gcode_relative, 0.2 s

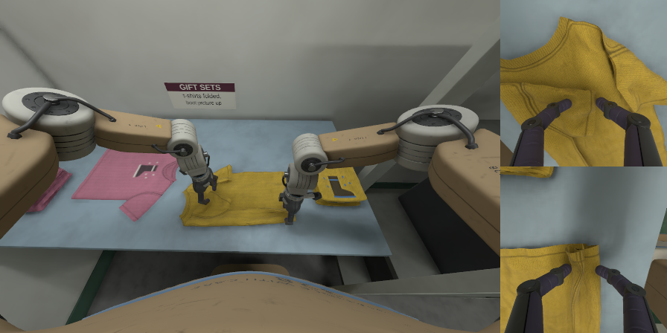R 335 -131 33, 0 0 -100, -100 2 0, 36, tips 0 -27 146, 0 26 146. L 409 155 36, 6 -3 -100, 93 -36 7, 36, tips 0 27 146, 0 -26 146. Base. Head 0 52. Camera 94 0 619, 61 0 -79, 0 -100 0

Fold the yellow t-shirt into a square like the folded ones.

T1 G91 G1 X0.2 Y-0.7 Z-0.5 A0.0 B-3.7 C0.0 S36.8
T2 G91 G1 X1.1 Y0.1 Z8.3 A0.0 B0.0 C0.0 S36.7
